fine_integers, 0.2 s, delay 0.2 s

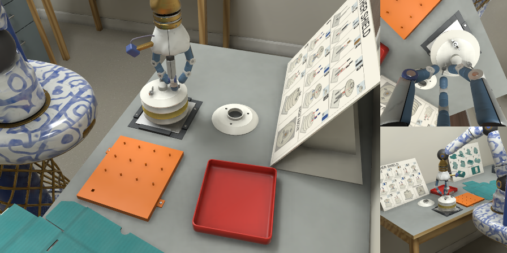R 435 146 118, 1 -1 -100, -34 94 -1, 21, tips 0 -19 147, 16 10 146, -16 9 147. Base. Camera 729 -473 614, -28 67 -69, 94 34 -6
43514,14629,11811,-5479,30883,-113,2138,0,-1868,14674,1625,960,14645,-1613,911,14677,0,0,0

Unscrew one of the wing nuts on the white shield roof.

43486,14718,11761,8323,30220,-82,2190,0,-1860,14678,1628,907,14652,-1581,917,14649,8,-15,0
